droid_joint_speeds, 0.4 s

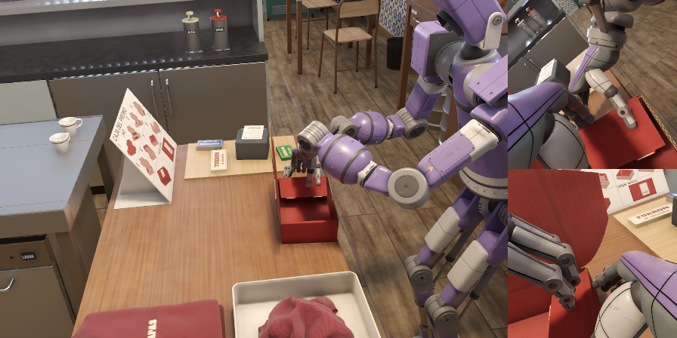R joints 18 25 -13 113 19 -53 72, 495 -138 886, 31 66 -68, 86 -51 -10, 96, tips 15 -11 123, 21 101 125, 4 106 126, -13 107 122. L joints 68 11 -51 82 64 -75 -41, 494 -79 936, 9 -1 -100, -2 100 -1, 78, tips 15 -1 124, 21 -93 125, 4 -95 125, -12 -96 122. Torso joints 485. Base. Camera 733 1216 1764, -5 -86 -52, -99 10 -6

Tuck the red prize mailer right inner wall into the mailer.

[0.00, 0.00, 0.00, 0.00, 0.00, 0.00, 0.00, 0.14, 0.000, 0.000, 0.000, 0.000, -0.005, 0.001, 0.000, 0.000, 0.000, 0.000, 0.000, 0.000, -0.06, -0.22, -0.04, -0.38, 0.12, 0.19, -0.45, 0.36, 0.000, -0.018, 0.000, 0.000, 0.014, 0.000, 0.000, 0.016, 0.000, 0.000, 0.016, 0.000, 0.000, 0.000, 0.000, 0.000]
